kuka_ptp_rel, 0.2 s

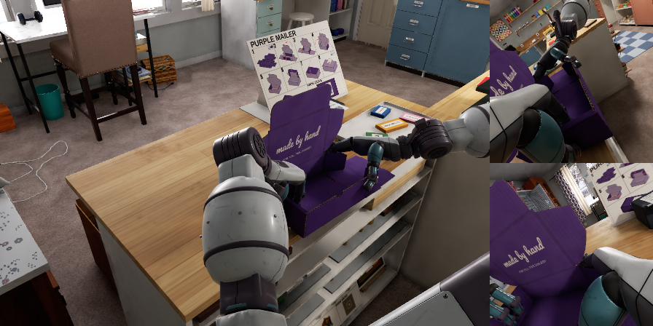R joints 28 61 -47 122 26 -14 100, 540 -102 52, 7 90 -43, 100 -9 -3, 119, tips 23 -27 144, 30 143 146, 6 143 146. L joints 39 37 -29 112 76 -83 -46, 547 110 38, 1 -5 -100, -2 100 -5, 8, tips 22 -43 152, 29 -71 152, 6 -73 153. Torso joints 532. Base. Camera 105 647 652, 61 -56 -57, -68 -74 0

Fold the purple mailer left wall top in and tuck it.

L: GRIP(0.0)
